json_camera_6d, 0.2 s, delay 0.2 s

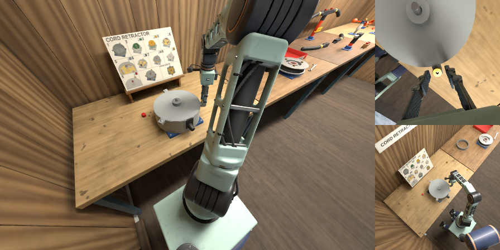R 93 -146 715, 0 64 77, -1 -77 64, 46. Base. Camera 1461, 0 -64 -77
{"arm": {"position": [0.093, -0.146, 0.715], "rotation": [-1.000, 0.009, -0.001, -0.007, -0.769, 0.639], "gripper": 0.046}, "base": [0.000, 0.000, 0.000]}

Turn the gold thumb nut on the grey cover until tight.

{"arm": {"position": [0.093, -0.146, 0.716], "rotation": [-0.857, 0.400, -0.326, -0.516, -0.659, 0.548], "gripper": 0.017}, "base": [0.000, 0.000, 0.000]}
